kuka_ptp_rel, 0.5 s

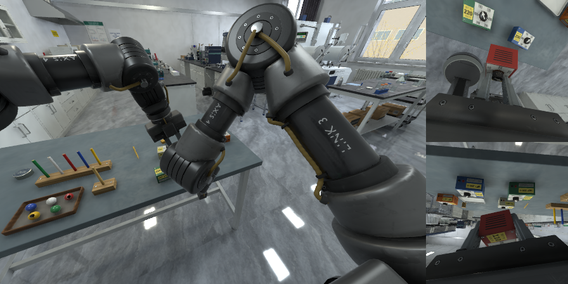R joints 128 -6 -127 129 -72 -39 -155, 551 -66 1005, 85 7 -53, -23 94 -26, 60. L joints 121 -1 -105 72 -68 39 4, 555 -44 1074, -1 -26 -96, 23 -94 25, 24. Torso joints 656. Head -19 34. Camera 135 -29 1371, 78 -27 -56, -32 -95 0

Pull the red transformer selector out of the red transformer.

R: GRIP(49.9)
L: PTP_REL {A1 0.99, A2 0.36, A3 0.69, A4 0.67, A5 -0.68, A6 0.55, A7 0.38}
L: GRIP(0.0)
